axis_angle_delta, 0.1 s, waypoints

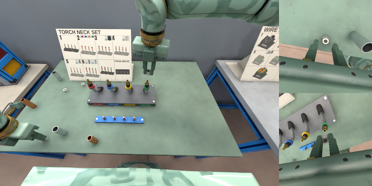R 473 -27 233, 0 0 -100, -21 -98 0, 17. L 251 440 49, -1 0 -100, -1 -100 0, 36. Base. Camera 162 2 508, 59 1 -81, 2 -100 0

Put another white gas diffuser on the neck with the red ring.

right position: 0.0 -0.1 0.0; rotation: 0.83 -0.51 0.23 0.5; gripper: 0.0
left position: -0.1 -0.1 -2.3; rotation: 0.73 -0.21 0.65 0.8
base: 0.0 0.0 0.0
